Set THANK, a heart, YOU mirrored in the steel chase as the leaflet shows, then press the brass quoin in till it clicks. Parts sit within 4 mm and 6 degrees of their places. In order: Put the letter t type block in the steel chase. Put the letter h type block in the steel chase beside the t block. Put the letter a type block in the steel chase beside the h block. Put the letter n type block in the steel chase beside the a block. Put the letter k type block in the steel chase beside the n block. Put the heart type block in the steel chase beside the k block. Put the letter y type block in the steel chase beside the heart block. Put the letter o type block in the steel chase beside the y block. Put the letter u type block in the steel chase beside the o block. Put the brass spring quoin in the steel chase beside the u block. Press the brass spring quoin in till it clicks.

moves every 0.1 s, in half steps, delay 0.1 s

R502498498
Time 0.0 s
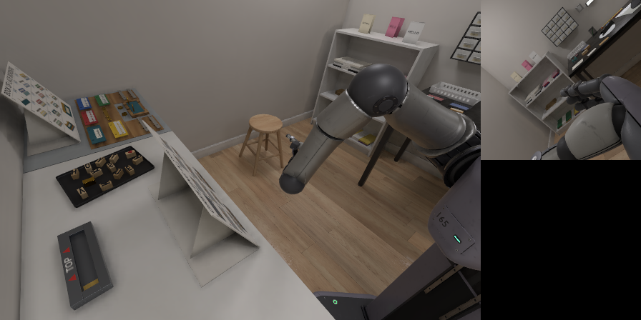C539 R557600407481490598598505519080t513490603i518589604m503590605r489590602e564537348

Rm500499500
Ri498500500m500484499r500491501
Ri496500500m500463488r500464495
Ri496500500m501453468r502446473
Ri497500500m502465463r502457456
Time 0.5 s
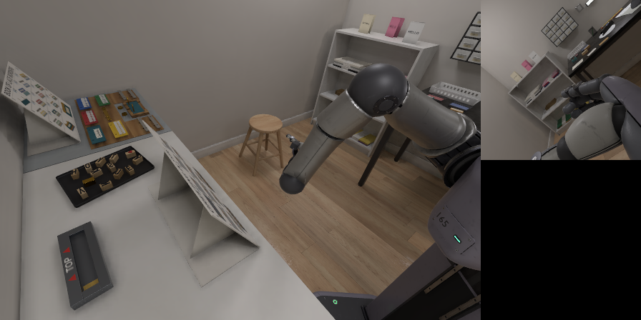C539 R557600407481490598598505519073t513490603i515589604m503562599r489565601e564537348

Rr502481461
Rr501497479
Rm500499494
Rt500501500m500500496r500500497
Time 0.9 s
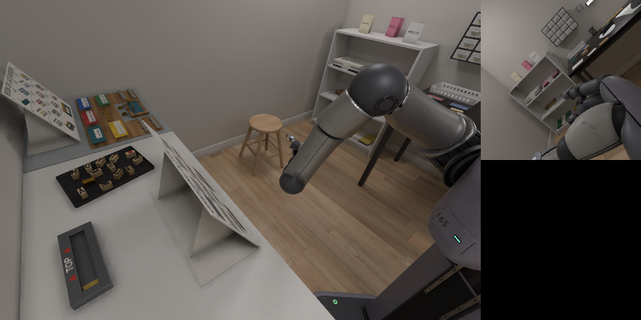C539 R557600407481490598598505519060t513489603i513589604m505536566r492534557e564537348

R502500504498500500500t500509501i500492501m500500497
R507502511494498499500t500513501i500489501
R513504527486496498500t500515501i500486501
R521506544477494494500t500513500i500487500
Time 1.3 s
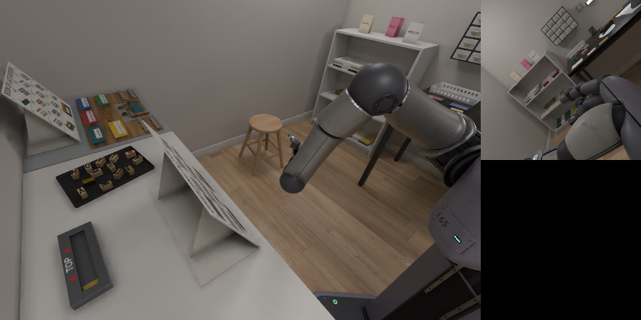C539 R558600408481492598598506519045t513500604i513579605m505536563r492534555e564537348

R531512563469492493500t500506500i500494500m500500499
R539518578461490490500t501518498i501482498m500500498r500500498
R546524588457488491500t500504500i500496500m500500499r501500500
R552530593455486489500t501517498i501484498m500500499r500500499
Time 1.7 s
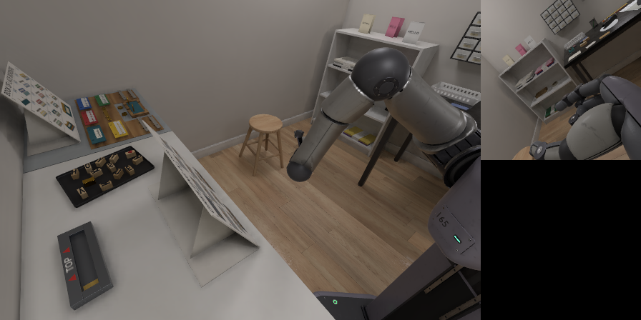C539 R562603418477508597597505523022t513515604i513563605m505537561r492534554e566532354

R557538594453486489500t499494501i499506501m500500501r500500501
R563544594453484489500
R569552595455482489500
R577558594457480489500t500496500
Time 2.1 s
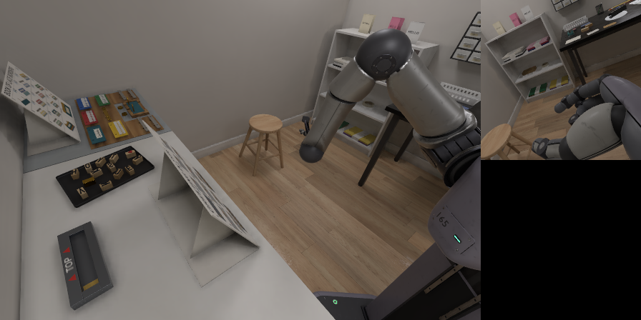C539 R570610433471532590596506529025t512513605i513566606m505536562r492534555e571527366

R584566589458476488500
R594574584458474488500
R603580575462472488500
R612584564465470490500
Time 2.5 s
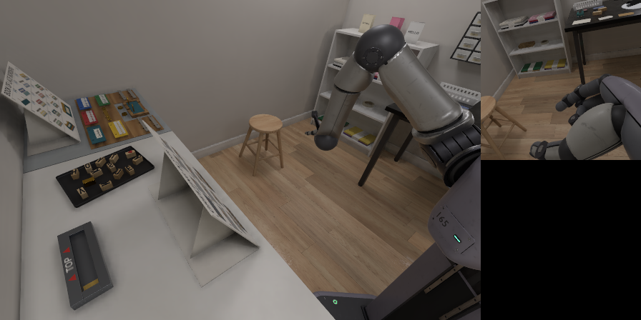C539 R582620446463552577592508539028t512511605i513567606m505536562r492534555e576527380

R620584551471468489500
R625582537473464489500
R631578518477462488500
R635572501481460488500
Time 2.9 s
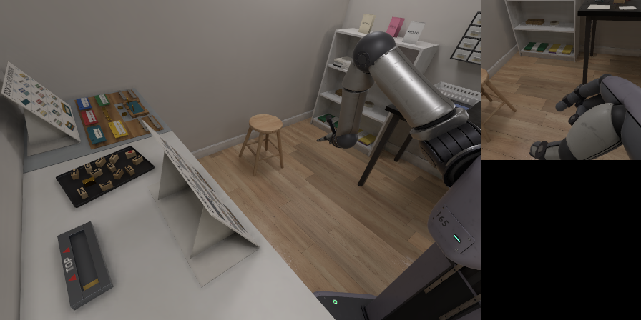C539 R599634455455566560585510552028t512511605i513568606m505536562r492534555e584533398

R637562485483458488500
R640550471484458486500
R640534456486458483500
R639520444488460481500
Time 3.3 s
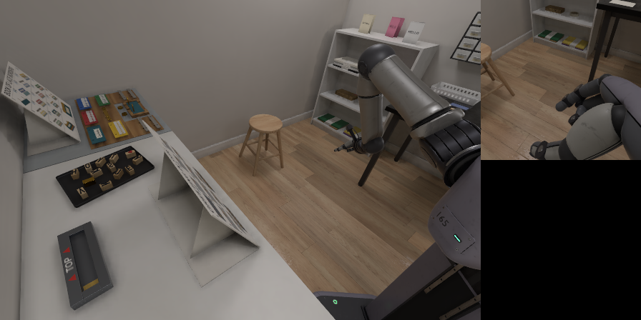C539 R620643453449574544573510568028t512511605i513568606m505536562r492534555e596542413

R638504437490462479500
R635492431491464475500
R631480429493470473500
R629472427495474470500
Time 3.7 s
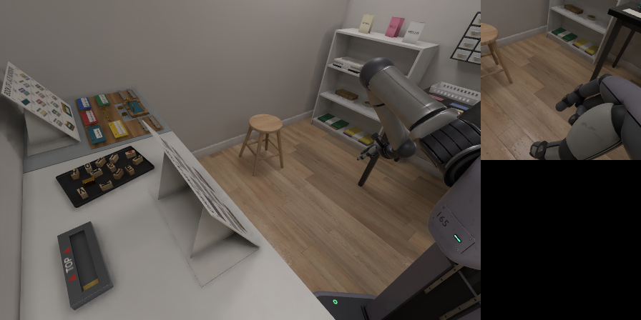C539 R641645443450582529558506581028t512511605i513568606m505536562r492534555e604552420

R621468428495482472500
R611468433495490474500
R592476444494496481500
R572484458494502487500
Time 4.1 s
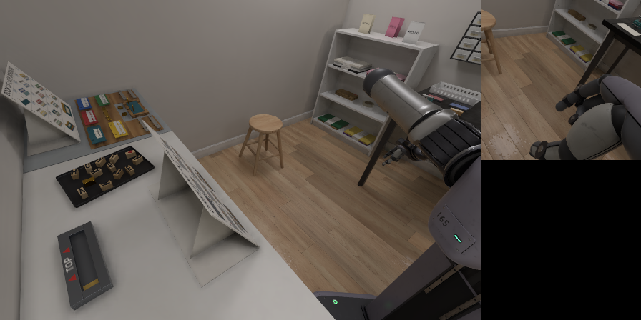C539 R660641432460589523551501586028t512511605i513568606m505536562r492534555e611560423

R547492473497504490500
hold
hold
hold
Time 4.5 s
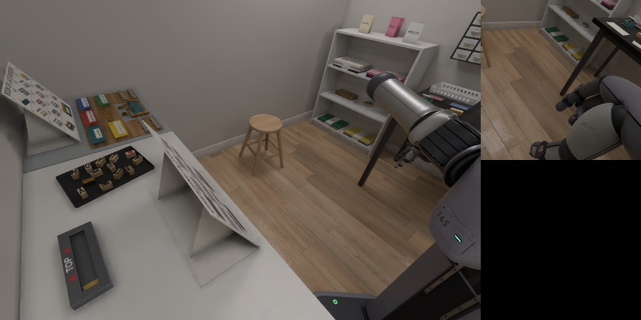C539 R667640428465591522552500585028t512511605i513568606m505536562r492534555e616563425

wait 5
R498498496
hold
hold
R498498498
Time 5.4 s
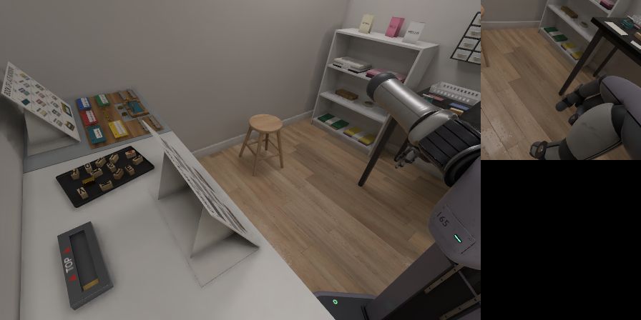C539 R668640428465591522553500585028t512511605i513568606m505536562r492534555e616564425

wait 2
R500496498
R500486498e500488500
R500470498e500470500
R498450498e496456498
R498442498e494450499
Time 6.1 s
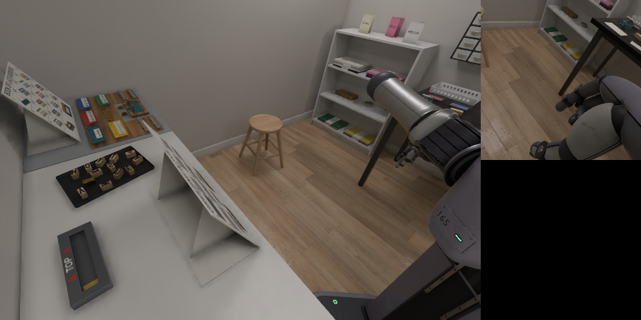C539 R668638428465591522553500585028t512511605i513568606m505536562r492534555e616562425

R498442498e494450499
R498448498e498452500
R498454498e504448502
R500464498e508458501
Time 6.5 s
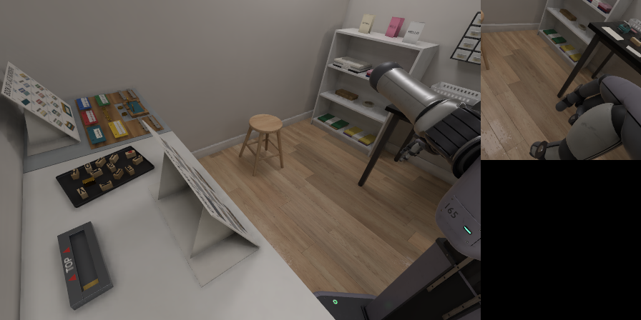C539 R667630428465591522553500585028t512511605i513568606m505536562r492534555e615555424

hold
hold
hold
hold
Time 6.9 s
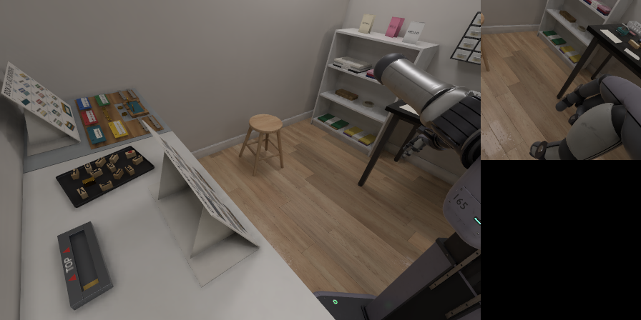C539 R668626428465591522552500585028t512511605i513568606m505536562r492534555e616549425

R498498498
B500499501
B499496505
B497492510
B495488516
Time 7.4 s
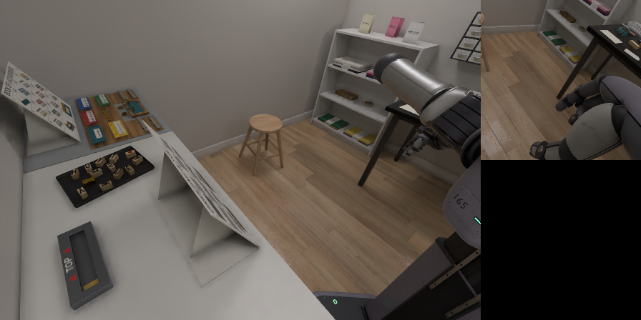C539 R667626428465591522552500585028t512511605i513568606m505536562r492534555e616549425

B494484521
B493480526
B492476531
B491472536
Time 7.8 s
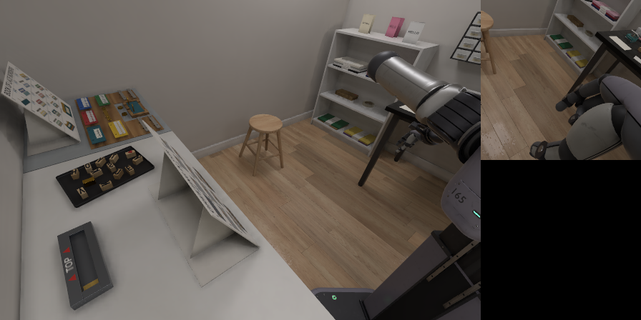C539 R663626436464591520547500588028t512511605i513568606m505536562r492534555e612549430

B490468541
B489465546
B488462550
B487458554
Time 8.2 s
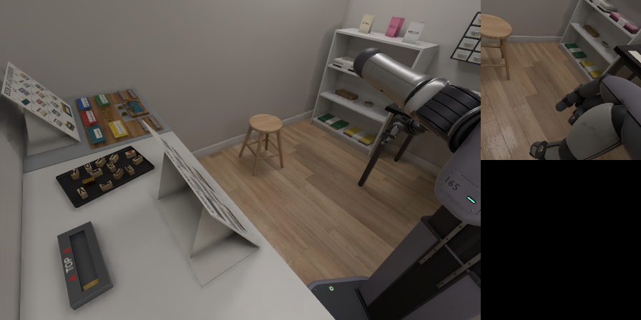C539 R654626450462591515537500593028t512511605i513568606m505536562r492534555e603549438

B486454559
B485451563
B484448567
B484446570
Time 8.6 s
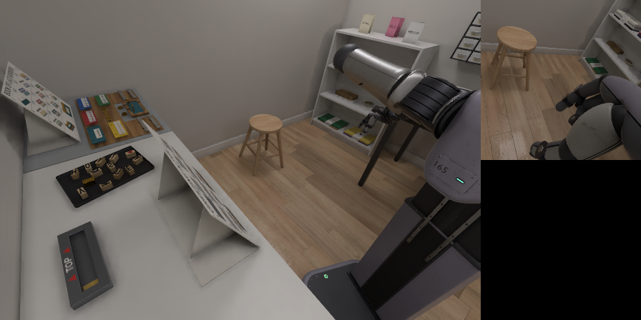C539 R637626469460591509521500598028t512511605i513568606m505536562r492534555e589549448

B483443573
B483440576
B482438580
B482436582
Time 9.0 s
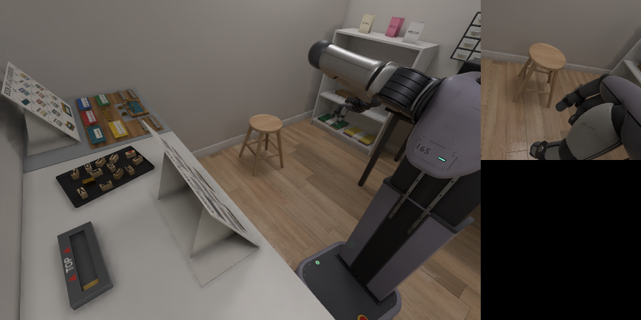C539 R612626488459591500500500600028t512511605i513568606m505536562r492534555e570549458

B482435584
B481433586
B481431588
B481430590
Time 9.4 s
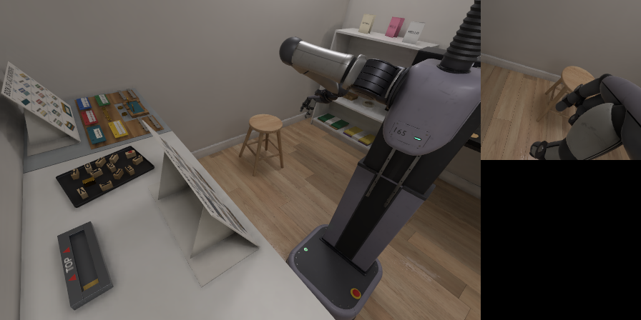C539 R579626503460591491476500597028t512511605i513568606m505536562r492534555e545549464

B481429591
B480429591
B480429591
B480429592
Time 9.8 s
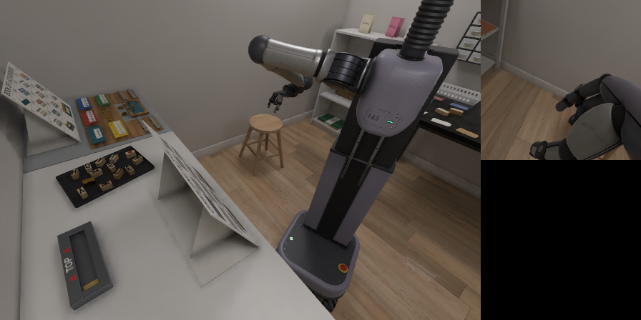C539 R541626510464591481452500588028t512511605i513568606m505536562r492534555e518549463

B480428592
B481428591
B481429590
B481431590
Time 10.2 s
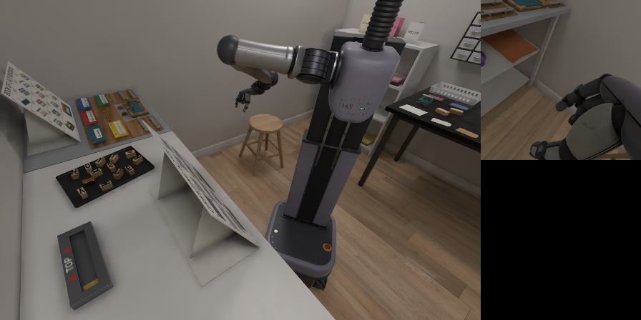C539 R502626506470591472431500572028t512511605i513568606m505536562r492534555e492549455

B481432588
B481433586
B481434584
B482436583
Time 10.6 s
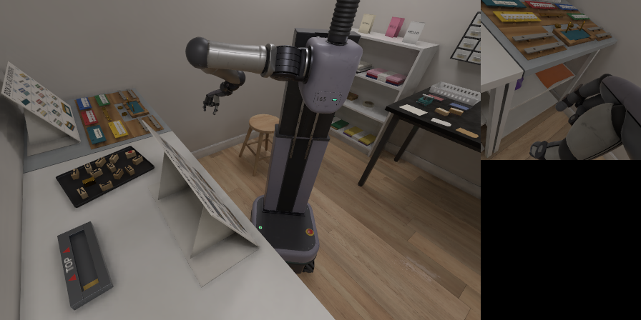C539 R466626493478591465415500553028t512511605i513568606m505536562r492534555e469549442

B483438580
B483440577
B483443573
B483446570
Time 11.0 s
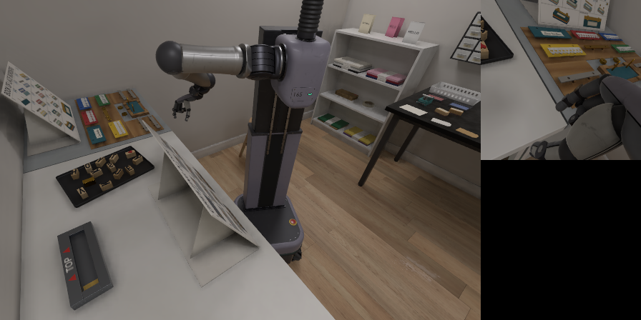C539 R437626474487591461405500532028t512511605i513568606m505536562r492534555e452549424

B484448567
B485451563
B486454559
B487458555
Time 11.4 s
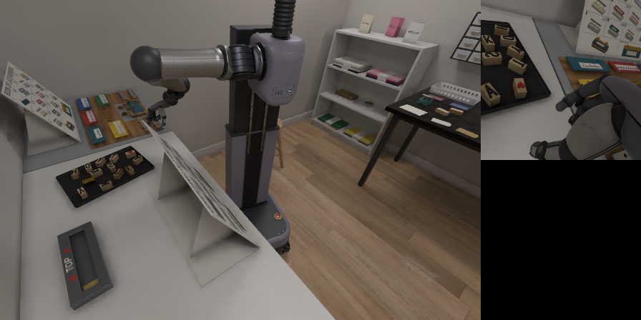C539 R417626453495591459401500513028t512511605i513568606m505536562r492534555e441549408

B488461551
B489465546
B490468541
B491472536
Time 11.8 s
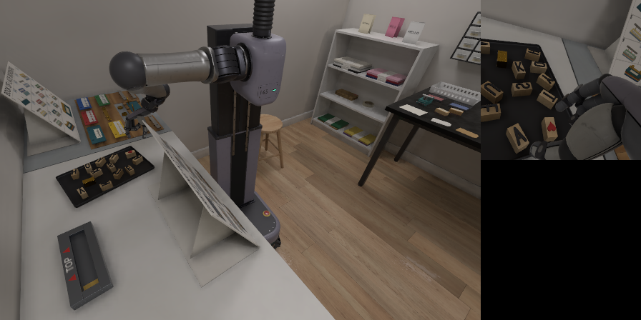C539 R404626435501591459400500498028t512511605i513568606m505536562r492534555e435549393

B492476531
B493480526
B494484521
B496488516
